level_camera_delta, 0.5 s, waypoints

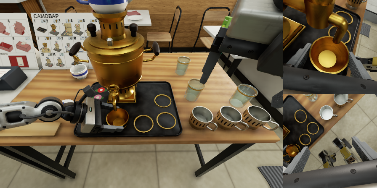R 164 139 151, 13 97 22, 85 0 -52, 98. L -90 396 255, 79 57 22, 27 0 -96, 82. Base. Head 0 46. Camera 439, 0 72 69, 100 0 0

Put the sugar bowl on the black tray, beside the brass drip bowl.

R500500500 L498499500500500501522 B500500500
